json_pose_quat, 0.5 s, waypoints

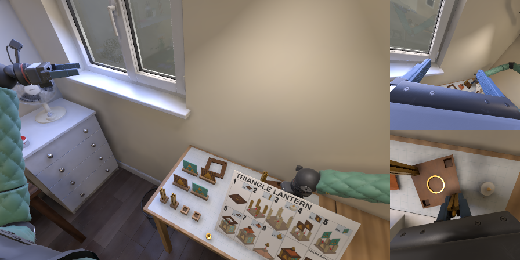R 680 -257 61, 21 5 -98, 22 -98 0, 18. L 585 608 608, 70 -71 -7, -69 -70 19, 110. Base. Camera 137 29 868, 71 23 -67, 31 -95 0
{"right": {"position": [0.680, -0.257, 0.061], "rotation": [0.011, -0.988, -0.108, -0.108], "gripper": 0.018}, "left": {"position": [0.585, 0.608, 0.608], "rotation": [0.322, 0.699, -0.214, 0.601], "gripper": 0.110}, "base": [0.000, 0.000, 0.000]}

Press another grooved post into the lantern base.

{"right": {"position": [0.680, -0.258, 0.068], "rotation": [0.012, -0.988, -0.113, -0.104], "gripper": 0.000}, "left": {"rotation": [0.321, 0.699, -0.214, 0.601]}, "base": [0.001, 0.000, 0.001]}
